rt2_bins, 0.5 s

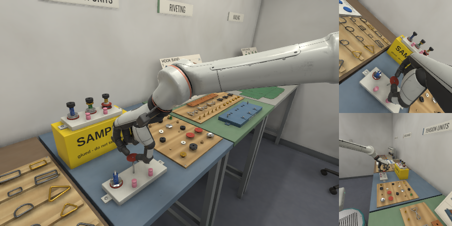R 654 -17 68, 0 0 -100, 99 -12 0, 15, tips 24 40 155, 25 89 158, 9 64 89, -14 61 80, -31 59 72. Camera 369 363 441, 37 -83 -42, -90 -43 5

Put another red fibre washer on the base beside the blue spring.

0 128 127 121 133 105 128 255 128 128 128 128 128 128 128 128 128 128 128 128 128 128 128
